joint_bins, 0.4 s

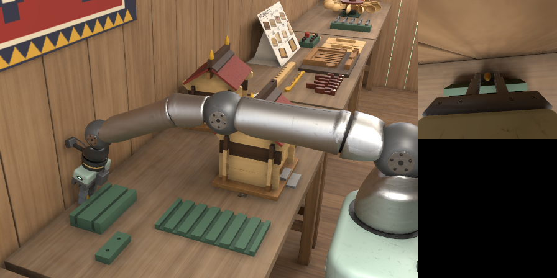R joints -2 81 0 34 -1 48 3, 831 25 29, 30 0 -95, -1 -100 0, 30. Torso joints 584. Base. Camera 74 950 787, 34 -83 -45, -92 -39 1

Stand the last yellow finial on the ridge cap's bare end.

128 128 128 128 128 128 128 0 128 128 128 128
